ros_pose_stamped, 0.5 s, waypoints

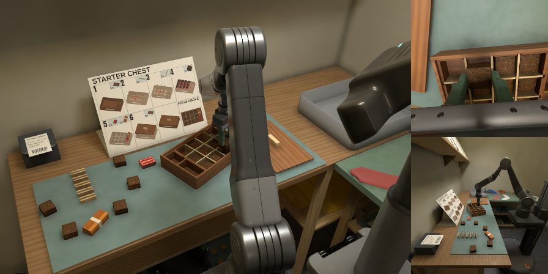R 563 -222 941, 0 0 -100, -34 94 0, 39. Base. Camera -312 363 1741, 69 -40 -60, -48 -88 2
pose: {position: {x: 0.5632, y: -0.2222, z: 0.9415}, orientation: {x: 0.172, y: -0.985, z: 0.000, w: 0.001}}
gripper: {position: 0.0390}
base: {forward: 0.0000, left: 0.0000, turn_left: 0.000}

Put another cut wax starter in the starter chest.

pose: {position: {x: 0.5644, y: -0.2222, z: 0.9105}, orientation: {x: 0.168, y: -0.986, z: 0.000, w: 0.002}}
gripper: {position: 0.0291}
